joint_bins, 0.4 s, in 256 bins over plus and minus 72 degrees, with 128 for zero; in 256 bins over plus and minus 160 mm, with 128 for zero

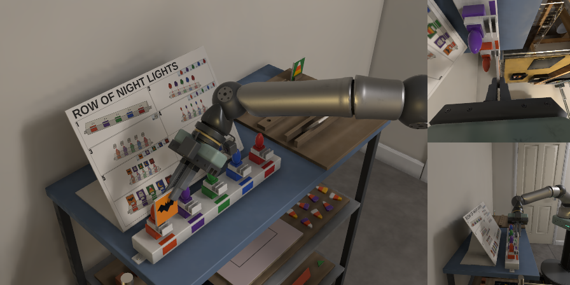R joints -31 67 -44 46 92 62 97, 799 341 1016, 34 68 -64, -90 44 -2, 5. Torso joints 536. Base. Camera 493 1015 1703, 24 -76 -61, -95 -30 0

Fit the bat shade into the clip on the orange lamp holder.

129 130 129 124 128 128 130 0 128 128 128 128
